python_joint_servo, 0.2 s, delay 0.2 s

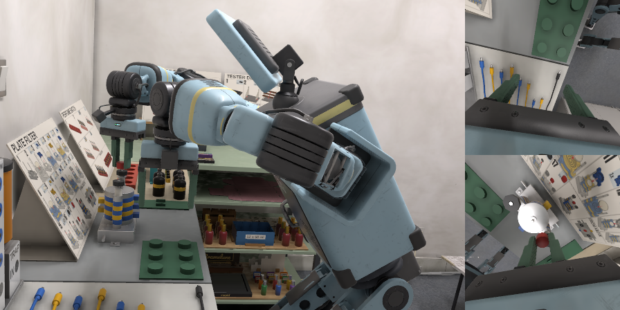R joints 145 14 -101 77 -68 90 -2, 557 -52 184, 0 -1 -100, 89 -46 0, 24. L joints 151 58 -100 117 -71 96 -32, 441 273 186, 0 0 -100, -100 1 0, 88. Torso joints 331. Base. Camera 467 1206 484, -16 -97 -20, -99 14 9
right.servo_j([2.523, 0.249, -1.768, 1.352, -1.183, 1.571, -0.028])
right.gripper.move(0.024)
left.servo_j([2.627, 1.008, -1.751, 2.038, -1.233, 1.671, -0.554])
left.gripper.move(0.088)
torso.move(0.331)
base.move(0.000, 0.000, 0.000)

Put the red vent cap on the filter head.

right.servo_j([2.485, 0.169, -1.741, 1.299, -1.213, 1.567, -0.229])
right.gripper.move(0.016)
left.servo_j([2.627, 1.008, -1.751, 2.039, -1.233, 1.670, -0.553])
